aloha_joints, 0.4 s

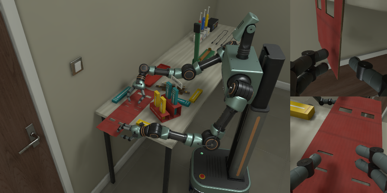R joints 53 -10 45 46 -81 8, 690 51 49, 14 80 -58, 99 -8 12, 51, tips 0 -35 145, 12 33 146, -12 33 146. L joints 17 19 85 -144 38 157, 717 324 6, 91 -16 -39, -37 16 -92, 30, tips 0 24 146, 12 -23 147, -12 -23 147. Torso joints 637. Base. Camera 390 1373 1130, 13 -78 -61, -99 -17 0
[0.302, 0.331, 1.492, -2.521, 0.658, 2.735, 0.24, 0.000, 0.024, 0.146, 0.012, -0.023, 0.147, -0.012, -0.023, 0.147, 0.926, -0.177, 0.781, 0.801, -1.412, 0.139, 0.40, 0.000, -0.035, 0.145, 0.012, 0.033, 0.146, -0.012, 0.033, 0.146, 0.637, 0.000, 0.000, 0.000]

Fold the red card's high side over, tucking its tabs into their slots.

[0.363, 0.290, 1.420, -2.541, 0.656, 2.705, 0.13, 0.000, 0.016, 0.146, 0.012, -0.015, 0.147, -0.012, -0.015, 0.147, 0.925, -0.178, 0.783, 0.800, -1.413, 0.140, 0.40, 0.000, -0.035, 0.145, 0.012, 0.033, 0.146, -0.012, 0.033, 0.146, 0.637, 0.000, 0.000, 0.000]
